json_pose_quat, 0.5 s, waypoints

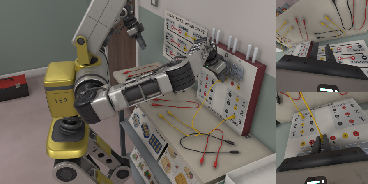R 598 21 222, 54 17 -82, -30 95 0, 10. L 312 387 244, 44 -15 -88, 31 95 0, 23. Base. Camera 111 -972 798, 10 85 -52, 99 -13 -1
{"right": {"position": [0.598, 0.021, 0.222], "rotation": [0.293, -0.147, 0.944, 0.044], "gripper": 0.010}, "left": {"position": [0.312, 0.387, 0.244], "rotation": [0.238, 0.154, 0.958, -0.038], "gripper": 0.023}, "base": [0.000, 0.000, 0.000]}

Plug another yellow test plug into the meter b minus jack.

{"right": {"position": [0.614, 0.026, 0.221], "rotation": [0.308, -0.145, 0.939, 0.048], "gripper": 0.000}, "left": {"rotation": [0.238, 0.154, 0.958, -0.039]}}
